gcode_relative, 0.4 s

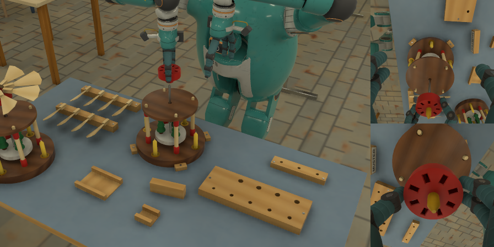R 458 -40 1060, -1 -1 -100, -84 -54 1, 66, tips 0 -41 146, 12 41 147, -12 42 147. L 449 129 1133, 0 -4 -100, 100 5 0, 115, tips 0 67 146, 12 -66 147, -12 -65 147. Base. Camera 1420 624 1709, -68 -43 -59, -53 85 0

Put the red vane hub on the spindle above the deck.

T1 G91 G1 X0.7 Y-2.2 Z-17.4 A0.6 B-0.1 C2.4 S50.8
T2 G91 G1 X0.0 Y0.0 Z0.0 A0.0 B0.0 C0.0 S114.9
